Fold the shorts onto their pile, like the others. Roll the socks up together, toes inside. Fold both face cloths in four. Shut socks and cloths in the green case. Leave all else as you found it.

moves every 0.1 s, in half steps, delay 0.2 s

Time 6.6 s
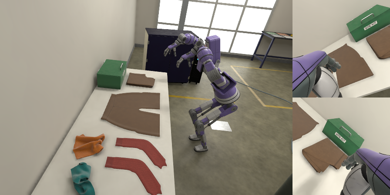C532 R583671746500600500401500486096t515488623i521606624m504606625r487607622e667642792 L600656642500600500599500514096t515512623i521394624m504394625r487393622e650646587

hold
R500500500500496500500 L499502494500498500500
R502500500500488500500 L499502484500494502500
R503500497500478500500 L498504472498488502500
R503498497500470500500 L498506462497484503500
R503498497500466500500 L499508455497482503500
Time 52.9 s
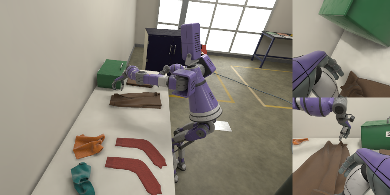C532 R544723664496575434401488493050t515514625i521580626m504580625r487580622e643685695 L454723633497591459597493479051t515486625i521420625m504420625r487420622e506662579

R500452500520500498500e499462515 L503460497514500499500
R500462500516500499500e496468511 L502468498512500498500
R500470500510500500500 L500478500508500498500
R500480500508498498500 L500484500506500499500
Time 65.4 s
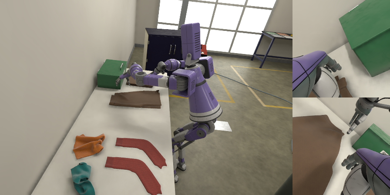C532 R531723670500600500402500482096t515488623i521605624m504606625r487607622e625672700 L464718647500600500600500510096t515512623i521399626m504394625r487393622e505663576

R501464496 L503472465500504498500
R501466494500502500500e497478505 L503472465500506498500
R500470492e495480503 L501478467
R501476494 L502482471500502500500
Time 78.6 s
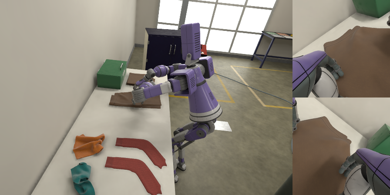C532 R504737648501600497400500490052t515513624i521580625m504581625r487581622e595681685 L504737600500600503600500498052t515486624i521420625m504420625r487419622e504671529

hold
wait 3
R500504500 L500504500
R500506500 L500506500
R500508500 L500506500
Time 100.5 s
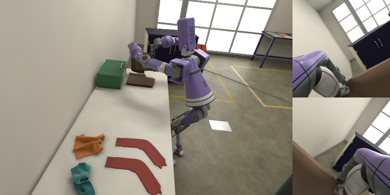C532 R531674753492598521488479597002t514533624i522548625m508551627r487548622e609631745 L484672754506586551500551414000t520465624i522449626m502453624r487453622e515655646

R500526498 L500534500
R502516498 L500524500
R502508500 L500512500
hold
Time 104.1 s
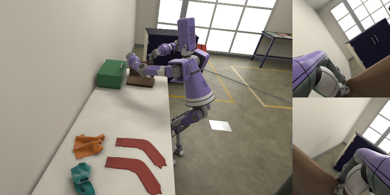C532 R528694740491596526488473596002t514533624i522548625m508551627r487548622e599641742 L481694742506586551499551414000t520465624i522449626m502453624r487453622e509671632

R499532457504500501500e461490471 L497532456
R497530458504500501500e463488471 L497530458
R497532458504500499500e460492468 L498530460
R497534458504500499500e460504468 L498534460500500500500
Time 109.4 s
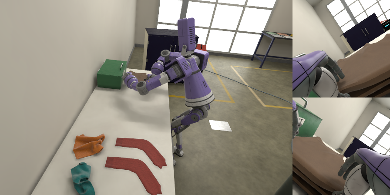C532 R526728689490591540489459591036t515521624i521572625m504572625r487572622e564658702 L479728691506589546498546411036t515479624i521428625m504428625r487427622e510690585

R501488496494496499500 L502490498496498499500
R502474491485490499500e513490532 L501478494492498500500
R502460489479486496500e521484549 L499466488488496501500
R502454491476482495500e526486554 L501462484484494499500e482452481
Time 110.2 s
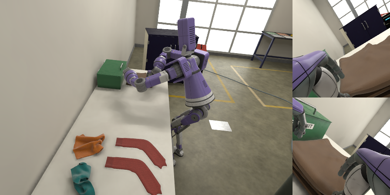C532 R526717686489597523472475593036t515521624i521572625m504572625r487572622e569653713 L479719687504594535503535406036t515479624i521428625m504428625r487427622e507680581

R510462508496468493500e530448537 L507464474492486500500
R512464510496468493500 L509466474492486500500
R515464511496468493500 L509466474491484498500
R515466513494468493500 L510468471491484498500
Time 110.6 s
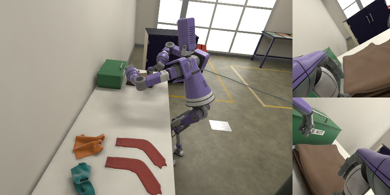C532 R528709687489598517450479584036t515521624i521572625m504572625r487572622e574642720 L480712681501596529513529405036t515479624i521428625m504428625r487427622e506673575

R516466517495468495500 L510468471492484500500
R521468520495468495500 L512466471494486499500
R523470522496468493500 L514468468493486497500
R522470526496468493500 L513470466491484498500
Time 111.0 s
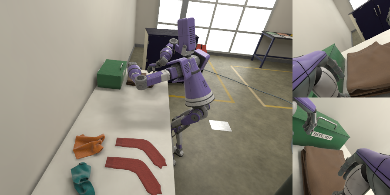C532 R531702690490599512431484571036t515521624i521572625m504572625r487572622e583635729 L482705675498597524524523406036t515479624i521428625m504428625r487427622e507668569

R525472530496468493500 L515470466492484500500
R527474533494468493500 L517472466492486500500
R530476537494468493500 L517472464492486500500
R531478538494468493500 L517474464492484500500
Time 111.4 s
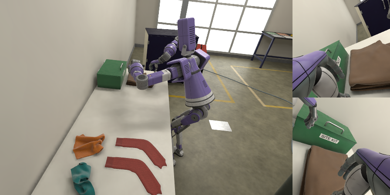C532 R536696695493599507415490553036t515521624i521572625m504572625r487572622e598630739 L485698668497598518535518408036t515479624i521428625m504428625r487427622e508664564

R532480544497468495500 L520474461491484498500
R532482546497468495500 L520476461491486498500
R530488545496472493500 L519480465492486500500
R526490544497476495500 L518482468494488499500
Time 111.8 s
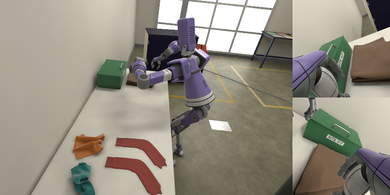C532 R543691703496600503405495532036t515521624i521572625m504572625r487572622e618630747 L489693660496599512545513412036t515479624i521428625m504428625r487427622e510660559

R519494533497482497500 L513488475496492499500
R515496523498488498500 L509492484496494499500
R507498513500492498500 L504496491
hold
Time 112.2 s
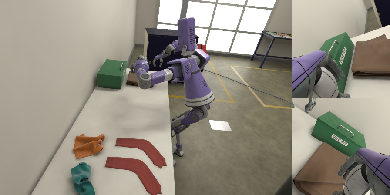C532 R548689711499600500401499516036t515521624i521572625m504572625r487572622e633632750 L492690653495600508552510415036t515479624i521428625m504428625r487427622e513657555

hold
hold
R505500515500506500500i500501500 L509500502500506500500
R509498535500510500500 L517500504498514498500
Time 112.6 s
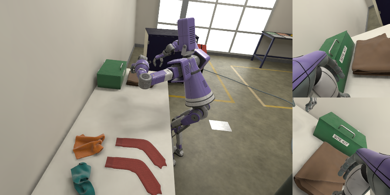C532 R548689712500600500401500514036t515521624i521572625m504572625r487572622e636633751 L493689652495600507553509416036t515479624i521428625m504428625r487427622e513656554

R516496554500516500500e535504499 L526500507496520499500
R516496564500520500500e538502498 L530500508496524499500
R517496570500522500500 L534500507496526499500
R517496570500520500500 L534500507495526497500
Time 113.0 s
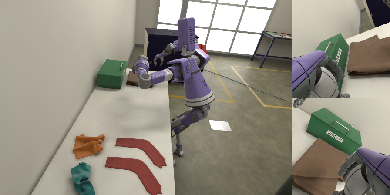C532 R551689720500600500403500522036t515521624i521573625m504572625r487572622e640634751 L497689653496600506544507410036t515479624i521428625m504428625r487427622e512656555

R517494572500520500500 L537498509495526497500
R519494570500520500500 L535500509495526497500
R517496562500520500500 L530500508496522499500
R514496554502518500500 L528500504496520499500e494496509
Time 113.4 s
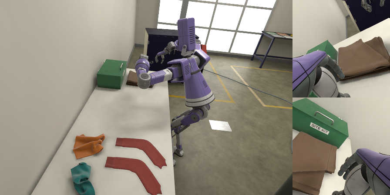C532 R554688735500600500407500537036t515521624i521573625m504572625r487572622e648636750 L504689655499600503526503403036t515479624i521428625m504428625r487427622e511657557

R509498543502514498500 L521500504496516499500
R507498531500508500500 L515500503498512498500
R503500516500504500500
L502500502
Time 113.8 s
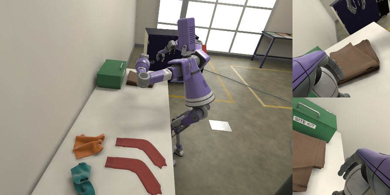C532 R557687746500600500412500547036t515521624i521573625m504572625r487572622e652637750 L510689656500600500513500401036t515479624i521428625m504428625r487427622e510657559

hold
hold
hold
B499501500
B498503501
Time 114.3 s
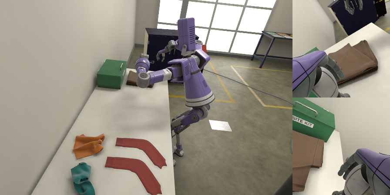C532 R557687747500600500412500548036t515521624i521573625m504572625r487572622e653638750 L510689656500600500511500401036t515479624i521428625m504428625r487427622e510657559

B497505503
B497507504
B496510505
R500500500 B494512506
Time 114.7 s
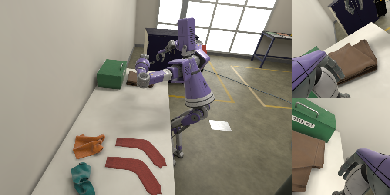C532 R556687745500600500412500547036t515521624i521573625m504572625r487572622e652638749 L510689654500600500512500401036t515479624i521428625m504428625r487427622e510657558

B492514507
B492515508
B491517509
B490519510
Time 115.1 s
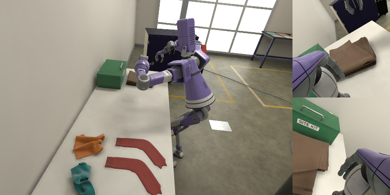C532 R553687738500600500411500546036t515521624i521573625m504572625r487572622e649638744 L508689646500600500514500401036t515479624i521428625m504428625r487427622e510657551

B489521511
B488523512
B487525513
B486527513
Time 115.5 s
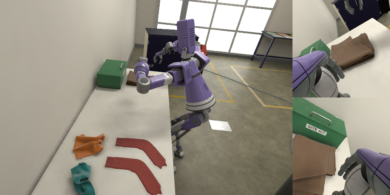C532 R548687727500600500410500543036t515521624i521573625m504572625r487572622e644638736 L506689634500600500517500401036t515479624i521428625m504428625r487427622e510657539

B485529514
B484529515
B483531517
B483532517
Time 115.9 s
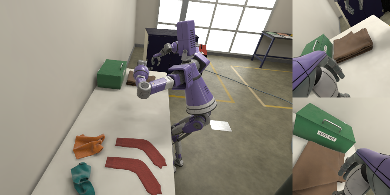C532 R542687711500600500408500539036t515521624i521573625m504572625r487572622e638638725 L503689617500600500520500402036t515479624i521428625m504428625r487427622e512657523

B482534518
B481535518
B480537518
B480537519
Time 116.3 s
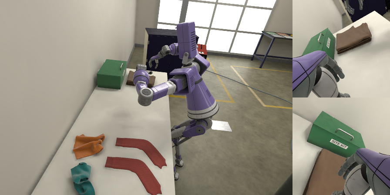C532 R535687692500600500406500535036t515521624i521573625m504572625r487572622e630638711 L501689596500600500525500403036t515479624i521428625m504428625r487427622e514657502

B480538520
B480538520
B479539520
B478541521
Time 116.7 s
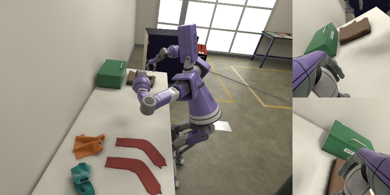C532 R528687669500600500404500529036t515521624i521573625m504572625r487572622e623638694 L500689571500600500531500405036t515479624i521428625m504428625r487427622e518657479

B478541521
B478542521
B477542522
B477541522
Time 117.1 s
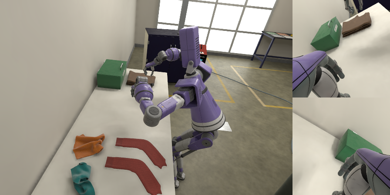C532 R523687645500600500403500524036t515521624i521573625m504572625r487572622e616638675 L501689545500600500536500407036t515479624i521428625m504428625r487427622e524657455

B477542522
B478542521
B478543522
B478542522
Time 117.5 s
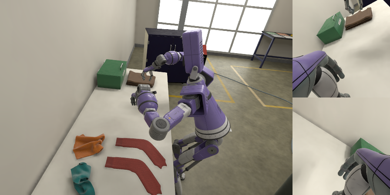C532 R519687619500600500402500517036t515521624i521573625m504572625r487572622e609638655 L503689518500600500542500409036t515479624i521428625m504428625r487427622e532657429

B477542522
B477541521
B478541521
B479540520
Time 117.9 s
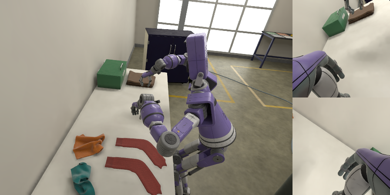C532 R516687593500600500401500511036t515521624i521573625m504572625r487572622e604638635 L506689491500600500548500412036t515479624i521428625m504428625r487427622e541657405

B479539520
B479539520
B479538520
B480537519
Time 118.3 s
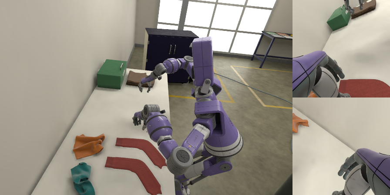C532 R515687568500600500400500505036t515521624i521573625m504572625r487572622e601638615 L512689466500600500553500415036t515479624i521428625m504428625r487427622e552657382

B481535518
B482534518
L500500502 B483533517
B484531516
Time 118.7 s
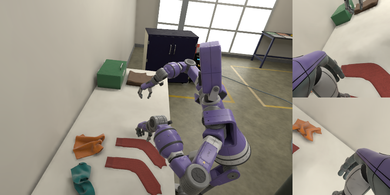C532 R515687546500600500400500500036t515521624i521573625m504572625r487572622e598638597 L518689444500600500558500418036t515479624i521428625m504428625r487427622e562657361

B484529515
B485528515
B486527514
B487526513
